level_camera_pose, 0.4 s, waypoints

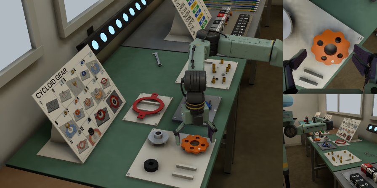R 139 878 1115, 0 100 0, 99 0 16, 110. Base. Camera 912, -3 52 86, 100 6 0
R535720529500600500599500516110 B500500500

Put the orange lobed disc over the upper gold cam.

R535722528500600500599500516110
